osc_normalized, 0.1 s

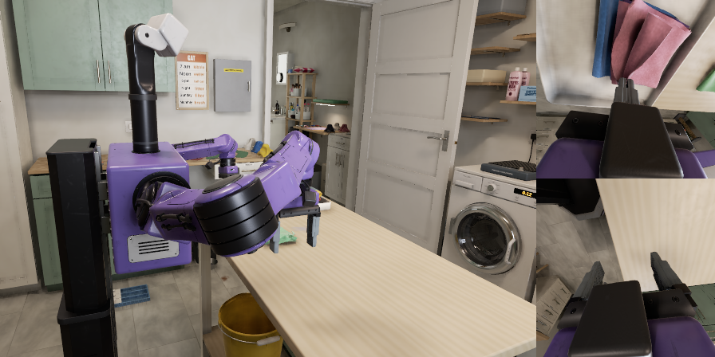R 341 -264 1012, 0 0 -100, 100 4 0, 85. L 396 452 913, 1 -20 -98, 15 -97 20, 2. Base. Camera -8 -959 1357, 37 90 -24, 93 -37 2

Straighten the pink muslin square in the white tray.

[0.000, 0.000, 0.000, 0.000, 0.000, 0.000, -0.81, -0.014, 0.024, -0.025, -0.078, 0.004, 0.018, 1.00, 0.000, 0.000, 0.000]
